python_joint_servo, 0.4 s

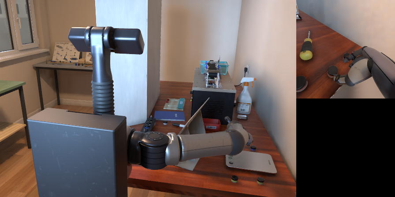R joints 90 66 74 65 57 38 -75, 628 -500 50, 54 18 -82, 32 -95 0, 25, tips 13 13 104, 13 65 105, 5 36 62, -8 34 55. Torso joints 644. Base. Camera -621 -313 676, 92 23 -32, 25 -97 1
arm.servo_j([1.570, 1.151, 1.292, 1.129, 0.991, 0.669, -1.308])
arm.gripper.move(0.025)
arm.move_thumb(0.013, 0.013, 0.104)
arm.move_index(0.013, 0.065, 0.105)
arm.move_middle(0.005, 0.036, 0.062)
arm.move_ring(-0.008, 0.034, 0.055)
torso.move(0.644)
base.move(0.000, 0.000, 0.000)

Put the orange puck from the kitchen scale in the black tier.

arm.servo_j([1.499, 1.038, 1.270, 0.991, 0.996, 0.598, -1.262])
arm.move_middle(0.005, 0.037, 0.062)
